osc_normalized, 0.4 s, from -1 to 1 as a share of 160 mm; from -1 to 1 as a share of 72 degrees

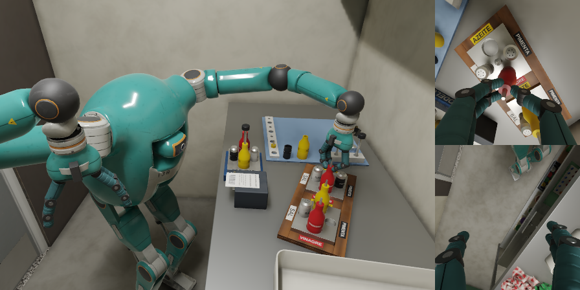R 271 -386 286, 0 0 -100, 50 87 0, 126, tips 0 -75 146, 12 74 147, -12 74 147. L 620 261 133, -3 5 -100, 85 -52 -6, 9, tips 0 12 143, 12 -14 146, -12 -15 146. Base. Camera 726 -614 707, -46 72 -53, 84 54 0

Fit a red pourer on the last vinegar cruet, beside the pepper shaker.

[0.000, 0.000, 0.000, 0.000, 0.000, 0.000, -1.00, 0.000, 0.000, 0.000, 0.000, 0.000, 0.000, 0.000, 0.000, 0.000, 0.000, 0.000, 0.000, 0.000, 0.000, 0.000, 0.81, 0.000, 0.253, 0.179, 0.000, -0.225, 0.124, 0.000, -0.221, 0.116, 0.000, 0.000, 0.000]
